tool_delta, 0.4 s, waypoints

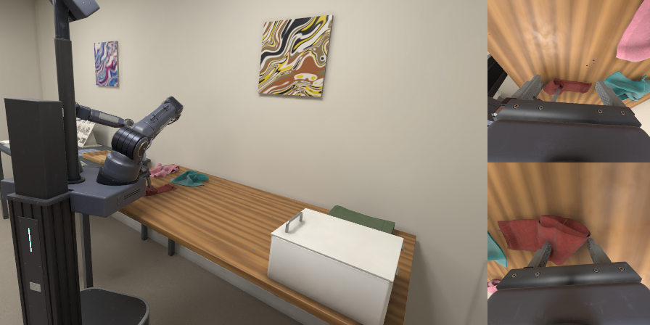R -514 523 1395, 18 96 23, -60 29 -75, 72. L -630 409 1589, 33 91 -27, 62 0 78, 110. Base. Camera 550, 2 23 97, 100 -8 0

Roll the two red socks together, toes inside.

R501496505495500500492 L500500500 B500500500
